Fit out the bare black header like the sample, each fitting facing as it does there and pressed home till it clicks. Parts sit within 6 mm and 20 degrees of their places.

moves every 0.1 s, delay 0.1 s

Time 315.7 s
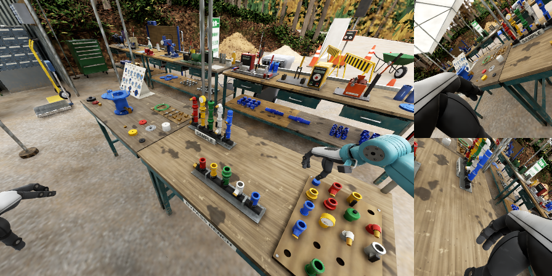C538 R602613348499600499478500597042t515518625i524575626m506575626e626575256 L392597298499597526504526403096t515512623i521394624m504394625e371547193 E492538

R553518506500496500500
R553520505500496500500
R552522505501496499500
R550525505500497499500
R542528504500498499500
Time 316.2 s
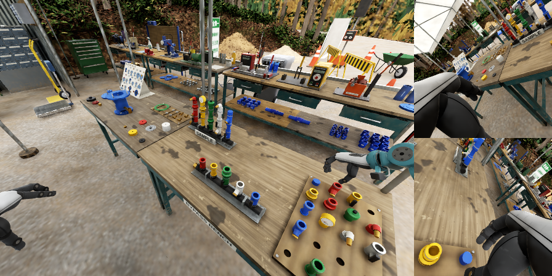C538 R630623351499600500471500596042t515518625i524575626m506575626e625575258 L392597298499597526504526403096t515512623i521394624m504394625e371547193 E492538

R531529503500498499500
R519523502
R508512501
hold
hold
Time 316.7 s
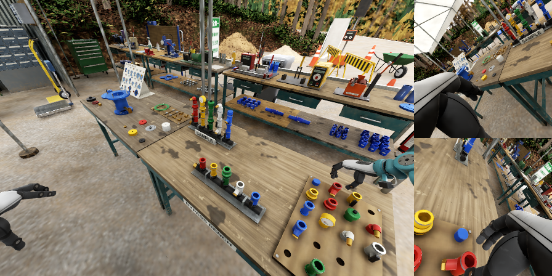C538 R641633352499600500469500595042t515518625i524575626m506575626e621578267 L392597298499597526504526403096t515512623i521394624m504394625e371547193 E492538

hold
R501508500
R501517500
R500519500
R500516500t500504500i500497500m500496500
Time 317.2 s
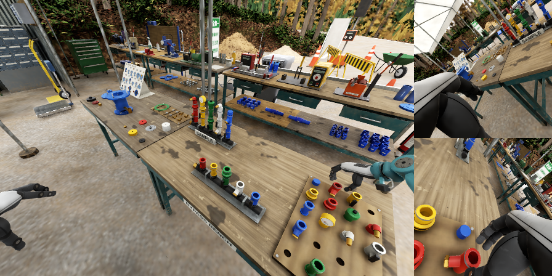C538 R642638352499600500469500595042t515518625i524575626m506575626e620579268 L392597298499597526504526403096t515512623i521394624m504394625e371547193 E492538

R500511500t500506500i500494500m500494500
R500508500m500494500
R500504500t500505500i500494500m500494500
Rt500505500i500494500m500494500
Rt500505500i500494500m500494500
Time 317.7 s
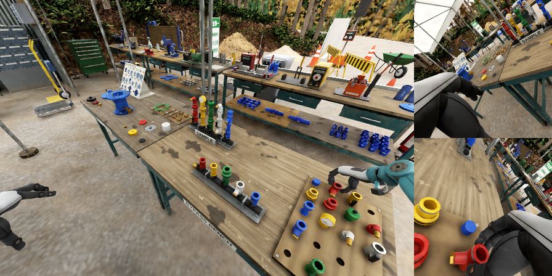C538 R642642352499600500469500595028t516524625i524568626m506568626e618581270 L392597298499597526504526403096t515512623i521394624m504394625e371547193 E492538

Rt500503499i500498499m500498499
Rt500508498i499497499m500497498
Rt501514496i499495498m500495497
Rt501515496i499494498
R500500500i499493498m500493497
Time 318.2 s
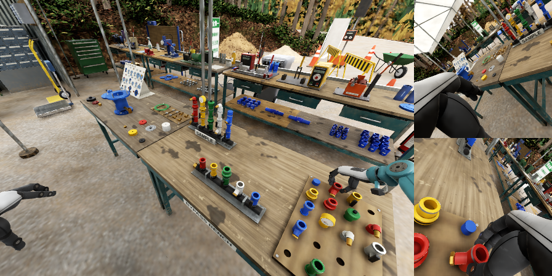C538 R642642352500600500469500595025t516526624i524567625m506566625e618581270 L392597298499597526504526403096t515512623i521394624m504394625e371547193 E492538

Rm500493498
R499491500
R498474500
R489463502
R473461506
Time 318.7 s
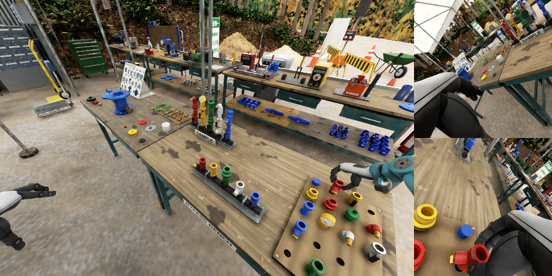C538 R641635352500600500469500595025t516526624i524567625m507566625e619579268 L392597298499597526504526403096t515512623i521394624m504394625e371547193 E492538

R458467509
R450473510
R447479510
R446483511
R445486511
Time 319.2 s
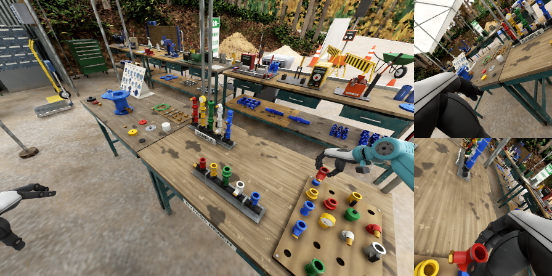C538 R617621357500600500469500595024t515526624i524567625m507565625e623577263 L392597298499597526504526403096t515512623i521394624m504394625e371547194 E492538

R445487511
R444488511
R444490512
R444491512
R444492511
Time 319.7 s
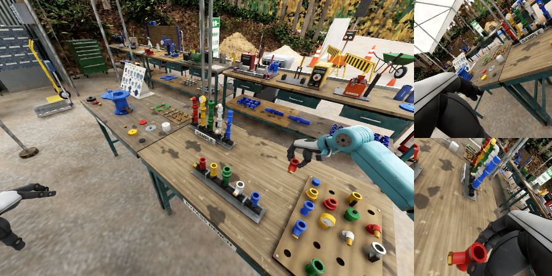C538 R588615363500600500469500595024t515527624i524567625m506564625e617581271 L392597298499597526504526403096t515512623i521394624m504394625e371547194 E492538

R443493511
R443493511
R444494511
R444495511t501511498m500497499
R444496511t501509498m500498499
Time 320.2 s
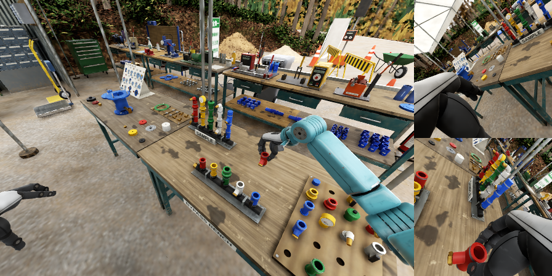C538 R558611368500600500469500595024t515527624i524567625m506564625e602586285 L392597298499597526504526403096t515512623i521394624m504394625e371547193 E492538

R443496512
R443496512i499493499
R443497511t502510498
R444498511
R444499511
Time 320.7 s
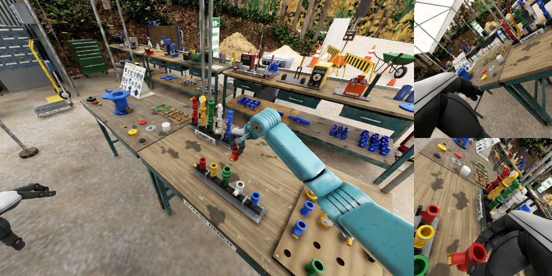C538 R528609374500600499469501595025t515526624i524568626m507564625e581586298 L392597298499597526504526403096t515512623i521394624m504394625e371547193 E492538

R444500511t501511497
R443501511t501512497i499491497m500497499
R448503510t502513497m500496499
R457507508
R471507506t502513497
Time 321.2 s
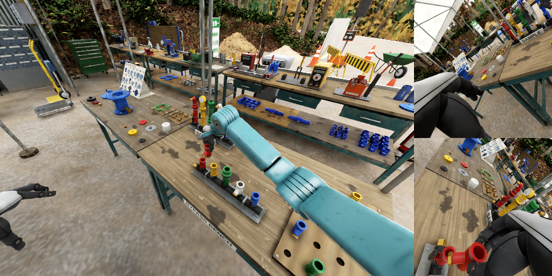C538 R500610380500600499469501595024t516527624i524567625m507564625e557581305 L392598298499597526504526403096t515512623i521394624m504394625e371547193 E492538

R487504503
Rt502511497m499497499
Rt501509498i499493498m500498499
hold
R500501500500500501500
